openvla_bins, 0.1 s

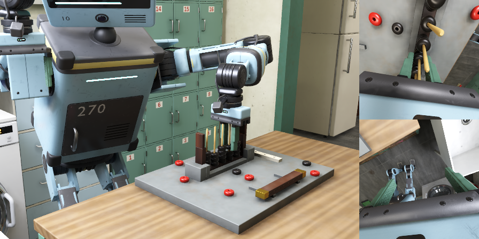R -377 -86 974, -1 96 26, -84 14 -53, 110. L 148 76 1203, 0 97 26, -71 -18 68, 25. Base. Camera 476, 1 -96 -26

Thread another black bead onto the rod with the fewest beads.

128 128 128 128 128 128 255 128 129 128 128 128 128 93 128 128 128
